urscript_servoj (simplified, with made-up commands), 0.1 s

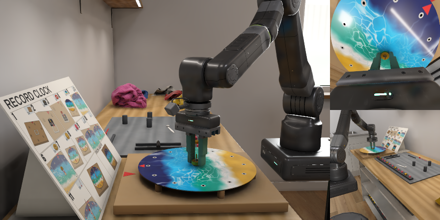R joints -46 46 70 0 64 2, 507 374 64, 0 0 -100, 70 -71 0, 24. Torso joints 413. Base. Camera 607 1142 344, -2 -98 -19, -100 3 0
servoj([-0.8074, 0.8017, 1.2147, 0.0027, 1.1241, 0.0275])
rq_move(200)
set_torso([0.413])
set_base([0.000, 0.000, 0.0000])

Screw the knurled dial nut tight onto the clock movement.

servoj([-0.8074, 0.8020, 1.2140, 0.0026, 1.1242, 0.5080])
rq_move(223)
set_base([0.000, 0.000, 0.0001])
